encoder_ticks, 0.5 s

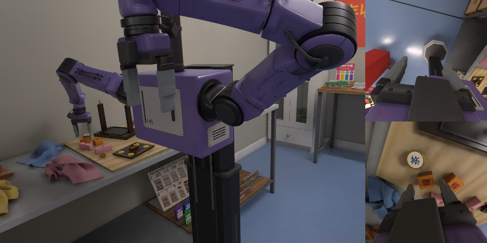R joints 129 53 -81 77 73 -69 36, 72 -766 71, 0 0 -100, -70 72 0, 66. L joints 159 59 62 115 4 -135 104, 350 240 409, 0 0 -100, 0 -100 0, 94. Torso joints 734. Base. Camera 654 640 510, -67 -69 -28, -70 71 -8
3520,2656,1126,2928,2873,1268,2463,66,3856,2718,2749,3354,2092,512,3230,94,734,0,0,2048

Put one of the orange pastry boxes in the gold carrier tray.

3478,2690,1180,2910,2876,1304,2449,66,3856,2718,2749,3354,2092,511,3230,94,733,0,0,2048
